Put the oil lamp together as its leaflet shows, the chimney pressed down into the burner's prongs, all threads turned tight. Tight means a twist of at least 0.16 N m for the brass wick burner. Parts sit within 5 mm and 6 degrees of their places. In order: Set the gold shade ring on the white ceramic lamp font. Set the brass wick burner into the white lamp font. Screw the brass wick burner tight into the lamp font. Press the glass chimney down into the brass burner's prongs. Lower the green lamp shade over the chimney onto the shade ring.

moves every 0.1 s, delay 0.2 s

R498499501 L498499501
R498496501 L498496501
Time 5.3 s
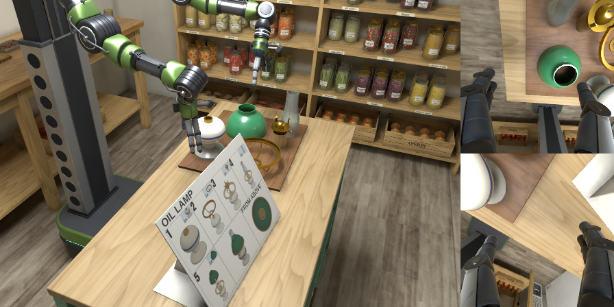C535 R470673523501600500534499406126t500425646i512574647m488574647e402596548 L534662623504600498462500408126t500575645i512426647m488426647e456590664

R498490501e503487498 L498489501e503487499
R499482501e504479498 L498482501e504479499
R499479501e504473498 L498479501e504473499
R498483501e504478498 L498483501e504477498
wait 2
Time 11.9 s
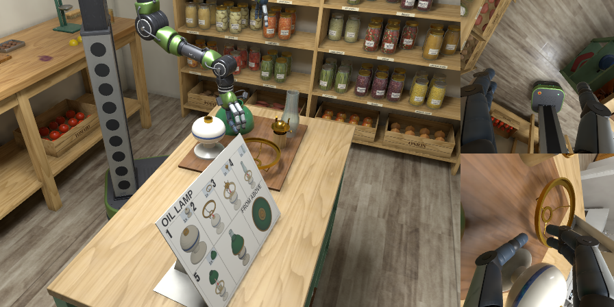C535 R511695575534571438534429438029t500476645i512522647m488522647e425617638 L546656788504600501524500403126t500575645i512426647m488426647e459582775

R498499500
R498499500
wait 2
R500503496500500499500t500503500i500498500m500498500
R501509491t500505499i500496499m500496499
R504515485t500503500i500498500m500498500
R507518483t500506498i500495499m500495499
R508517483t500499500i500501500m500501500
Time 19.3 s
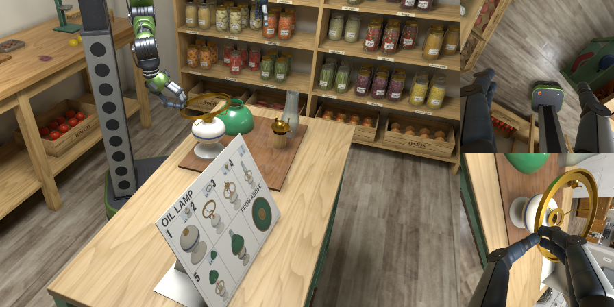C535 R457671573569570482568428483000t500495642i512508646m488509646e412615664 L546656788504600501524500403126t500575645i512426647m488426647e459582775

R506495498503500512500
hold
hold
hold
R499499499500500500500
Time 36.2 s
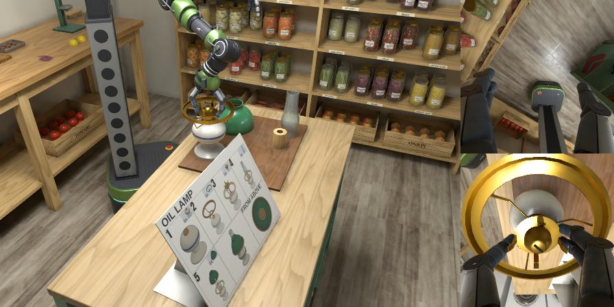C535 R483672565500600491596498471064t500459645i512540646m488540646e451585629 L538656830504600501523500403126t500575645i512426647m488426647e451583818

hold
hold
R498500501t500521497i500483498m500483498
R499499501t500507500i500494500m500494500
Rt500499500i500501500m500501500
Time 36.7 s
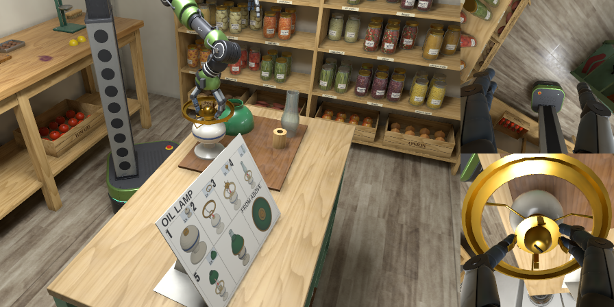C535 R483672565499600491592498461064t500459645i512540646m488540646e452582627 L538656830504600501523500403126t500575645i512426647m488426647e451583818

R499499500500499499500t500498500i500502500m500502500
R499497500501490498500t500497500i500503500m500503500
R499494500501479498500t500497500i500504500m500504500
R499493501502465497500t500492500i500507500m500507500
R499493502503454496500t500493500
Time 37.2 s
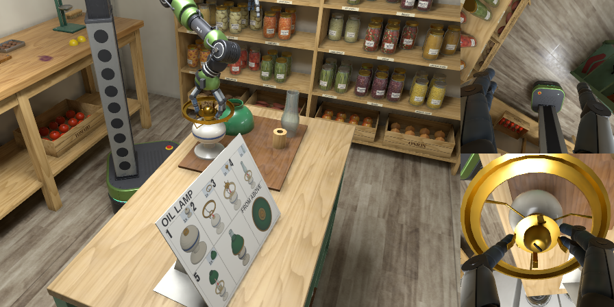C535 R483672565500600492594497466070t500456645i512543647m488543646e451583627 L538656830504600501523500403126t500575645i512426647m488426647e451583818

R498495502505443496500t500496500
R498496501506436496500
R498498500505432498500
R498499500502431499500
R498499500500431500500
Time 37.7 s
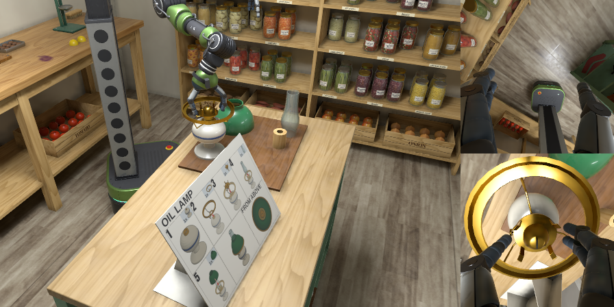C535 R484670565509600503592491538083t500449645i512549647m488549646e444595637 L538656830504600501523500403126t500575645i512426647m488426647e451583818

R498499500499432500500
R498500500499437500500
R498502500499443500500
R499503500499453500500
R499503500499464500500
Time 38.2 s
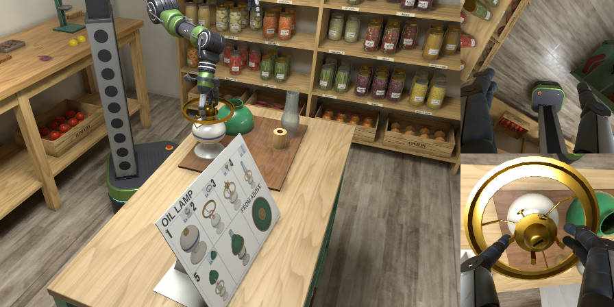C535 R484670565502599510521489597083t500449645i512549647m488549646e436604646 L538656830504600501523500403126t500575645i512426647m488426647e451583818

R499502500499478500500
hold
hold
hold
hold
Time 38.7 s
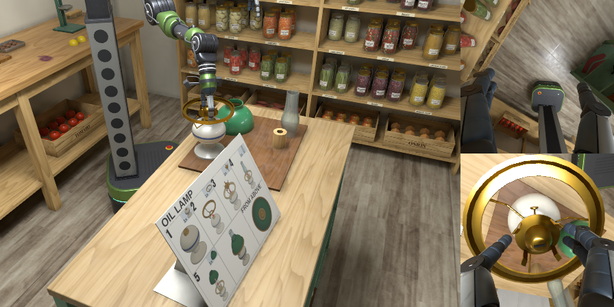C535 R484672565498600509480490598083t500449645i512549647m488549646e433606648 L538656830504600501523500403126t500575645i512426647m488426647e451583818

Rt500505500i500496500m500495500
Rt500513500i500488500m500488500
Ri500488500m500488500
Rt500511500i500488500m500489500
Rt500506500i500497500m500496500
Rt500516498i500490499m500488499
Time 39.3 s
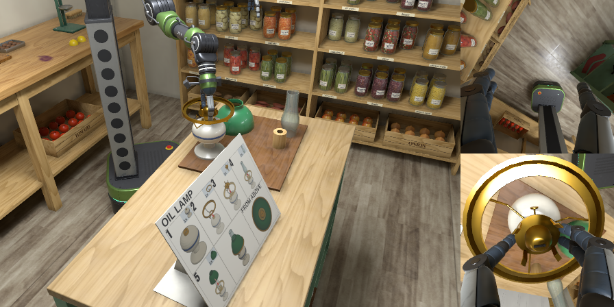C535 R484672565498600509480490598066t500458645i512541647m488541647e433606648 L538656830504600501523500403126t500575645i512426647m488426647e451583818

Rt500526494i500482497m500481497
Rt500527494i500481497m500480497
R498499501500501500500t500528493i500478496m500477496
R498500502500510500500
R498502502499522500500
R497502502499537500500
R497502502500549500500
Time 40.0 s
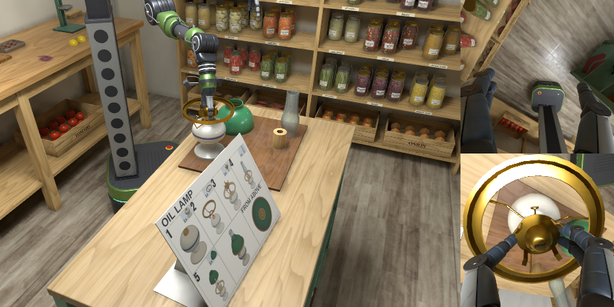C535 R484672565498599510485490598064t500460645i512541647m488540647e433606648 L538656830504600501523500403126t500575645i512426647m488426647e451583818

R497502502500558500500
R497502502500564500500
R497502502499567501500
R497502502499568501500
R498502503500568501500
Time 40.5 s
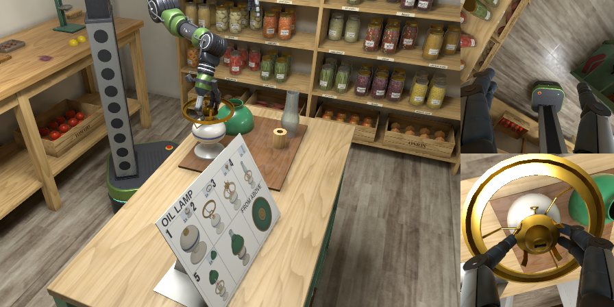C535 R483672565507599509556489582064t500460645i512541646m488540646e438602644 L538656830504600501523500403126t500575645i512426647m488426647e451582818

R498502503500567501500
R498502503501567501500
R498502502501568501500
R499502503501568501500
R499502503501568501500
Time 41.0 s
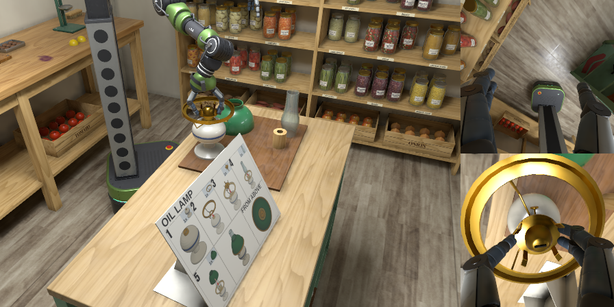C535 R483672565511599500599489500063t500460645i512540646m488540646e445593634 L537656830504600501523500403126t500575645i512426647m488426647e451582818

R499501503501567501500
R499501502502568501500
R500502502502568500500
R500502502501568500500
R500502502501568500500
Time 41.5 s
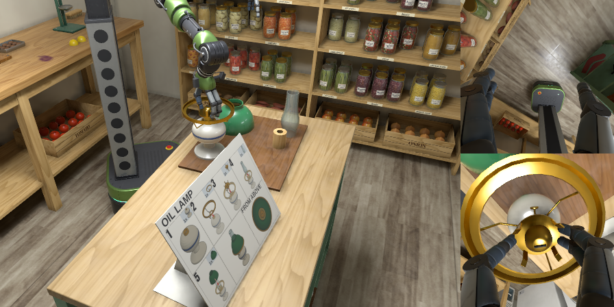C535 R483672566506599491556489418064t500459645i512540646m488540646e447583624 L537656830504600501523500403126t500575645i512426647m488426647e451582818

R500502502501568499500
R500502501501568499500
R500502501501567499500
R500502500501567499500
R499502500501568498500
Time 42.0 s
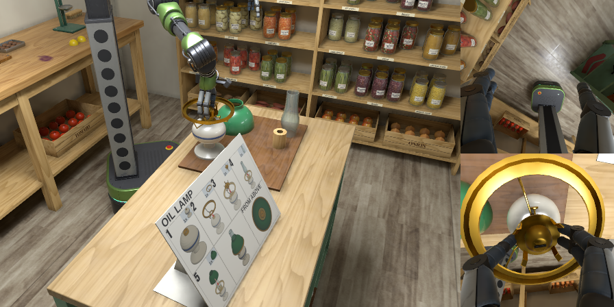C535 R483672566496599489463489408063t500459645i512540646m488540646e440590627 L538656830504600501523500403126t500575645i512426647m488426647e451582818

R499502500501568498500
R499502500501568498500
R499502500500568498500
R499502500500567498500
R498502500500563498500
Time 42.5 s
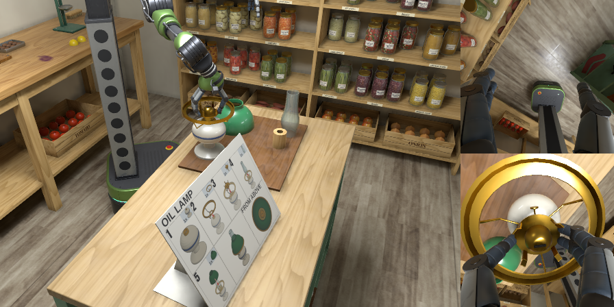C535 R484672566489599498403489478064t500459645i512540646m488540646e433600637 L538656830504600501523500403126t500575645i512426647m488426647e451583818

R498502500500557498500
R498502500499546499500
R498502500499535499500
R498502501499522499500
hold
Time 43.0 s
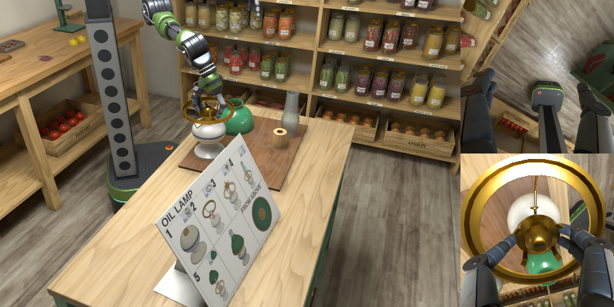C535 R484672565492599506418490556064t500459645i512540646m488540646e431605646 L538656830504600501523500403126t500575645i512426647m488426647e451583818

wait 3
R498500501t500521496i500484498m500483498
R498499501t500507500i500495500m500494500
Rt500499500i500501500m500501500
R498499501499498500500t500498500i500502500m500502500
R498498501500489500500t500497500i500503500m500503500
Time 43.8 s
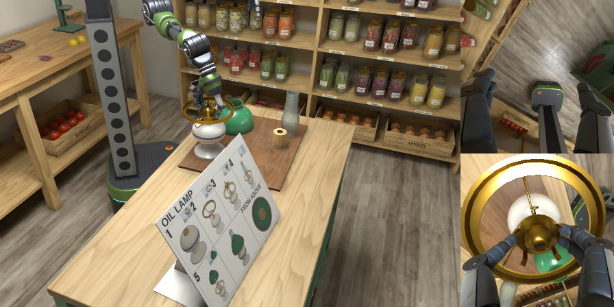C535 R484672565493599507427490567065t500458645i512541646m488541647e431606647 L538656830504600501523500403126t500575645i512426647m488426647e451583818

R497496501500476500500t500497500i500504500m500504500
R497494501500461499500t500492500i500507500m500508500
R498494502500449499500m500506500
R499495502500439499500t500496500
R499497501500433499500
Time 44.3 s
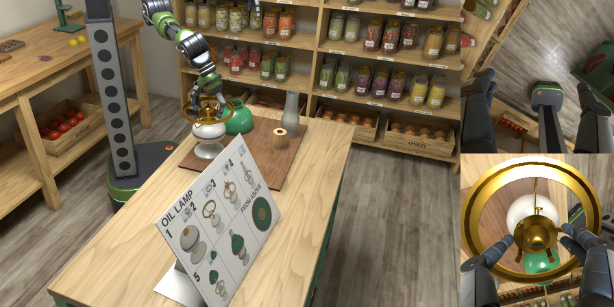C535 R483671565491599504410490543078t500452645i512547646m488547647e430606646 L538656830504600501523500403126t500575645i512426647m488426647e451583818

R500497500500429499500
R500498500500428499500
R500498501500428499500
R499498501500428499500
R499498502500428500500
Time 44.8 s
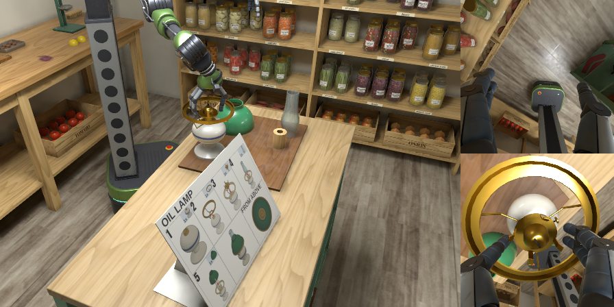C535 R483671565491599494415490449083t500449645i512549646m488549647e433599636 L538656830504600501523500403126t500575645i512426647m488426647e451582818

R499498502500428500500
R499498502501428500500
R499498502501428500500
R498498501501428501500
R498498502500428501500
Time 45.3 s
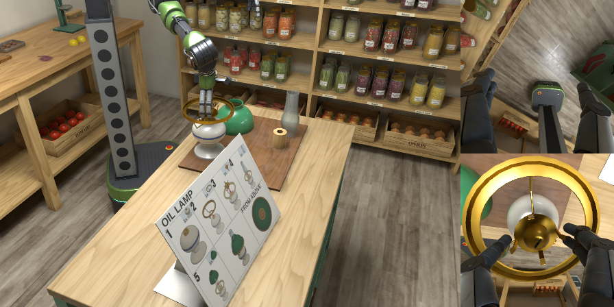C535 R483671565501599489502489401083t500449645i512549646m488549647e441588626 L538656830504600501523500403126t500575645i512426647m488426647e451582818

R498498502500428501500
R499498502500428500500
R498498501500428500500
R498499501500428501500
R498499501499428501500
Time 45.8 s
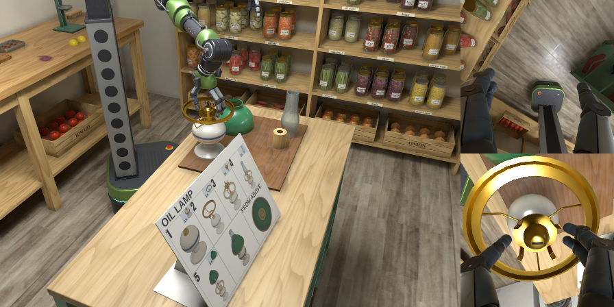C535 R483671565510599495587489452083t500449645i512549646m488549647e447585627 L538656830504600501523500403126t500575645i512426647m488426647e451583818

R498499501499428501500
R498499501499428501500
R498499501499429501500
R498500501499434501500
R498502501499440500500
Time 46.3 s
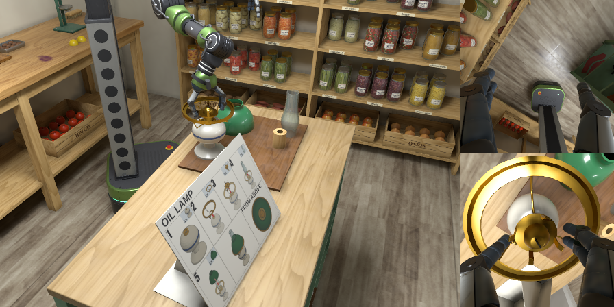C535 R483671565509599505585489551083t500449645i512549646m488549647e443597638 L538656830504600501523500403126t500575645i512426647m488426647e451583818

R498503501499452500500
R498504500499463500500
R499502500499478500500
hold
hold
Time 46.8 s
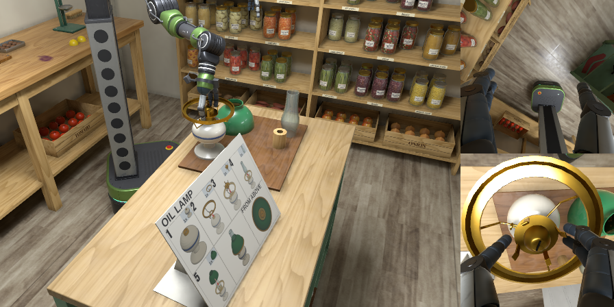C535 R483672565503600509527490596083t500449645i512549646m488549647e436604646 L538656830504600501523500403126t500575645i512426647m488426647e451583818

hold
hold
Rt500510500i500491500m500491500
Rt500513500i500487500m500488500
Rt500513500i500488500m500488500
Rt500503500i500499500m500499500
